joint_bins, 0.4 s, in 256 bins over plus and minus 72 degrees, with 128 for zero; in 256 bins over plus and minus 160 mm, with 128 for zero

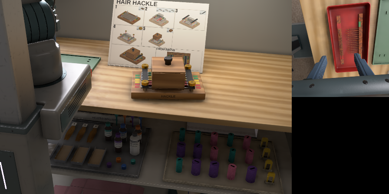R joints -46 30 -32 135 41 24 68, 392 102 155, 0 0 -100, 100 1 0, 62. Torso joints 585. Base. Camera -883 -466 716, 86 13 -49, 16 -99 2

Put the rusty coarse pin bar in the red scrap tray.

126 127 126 128 127 129 129 162 128 128 128 128
